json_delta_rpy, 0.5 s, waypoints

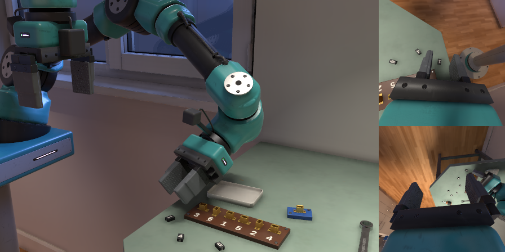R 563 -186 250, 0 0 -100, 0 100 0, 94. L 687 -50 60, -34 -75 -56, -91 42 -1, 38. Camera 1011 -600 373, -45 84 -29, 88 47 0

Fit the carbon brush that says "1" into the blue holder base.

{"left": {"position": {"x": -0.6, "y": -2.7, "z": -11.3}, "rotation": {"roll": -0.7, "pitch": 0.9, "yaw": 1.3}}}
